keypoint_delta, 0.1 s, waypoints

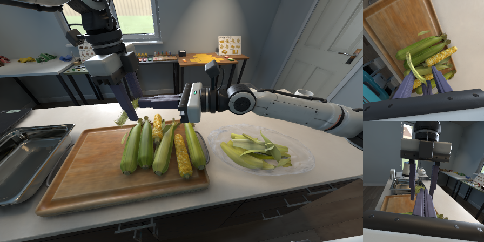R -110 201 313, -97 15 17, 17 0 99, 0. L -136 230 315, 10 99 5, 16 -6 99, 50. Base. Head -12 41. Camera 455, 0 66 75, 100 0 0

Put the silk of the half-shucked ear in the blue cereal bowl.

R500500500501500505500500496 L500500498500498504499500504 B500500500 E499500
